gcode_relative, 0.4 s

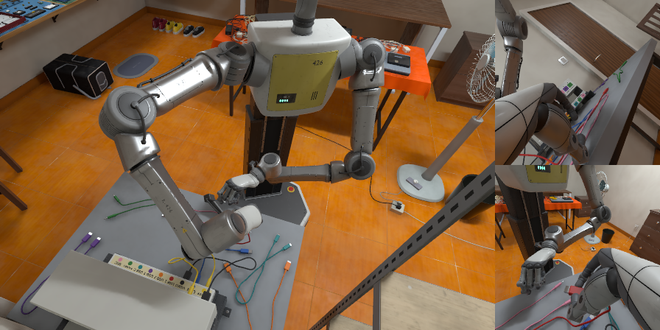R 460 -277 172, -41 -20 -89, -29 95 -9, 2, tips 18 38 122, 19 63 123, 7 49 68, -11 46 60. L 314 -294 31, 42 -53 -73, -17 75 -64, 15, tips 16 -29 122, 17 -73 124, 6 -47 80, -11 -43 71. Base. Camera 879 -369 923, -63 17 -76, 21 98 4

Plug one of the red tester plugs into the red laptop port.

T1 G91 G1 X-17.9 Y46.1 Z-5.0 A1.4 B-0.3 C-31.5 S0.0
T2 G91 G1 X21.7 Y26.8 Z86.0 A-26.6 B-8.0 C4.3 S15.5
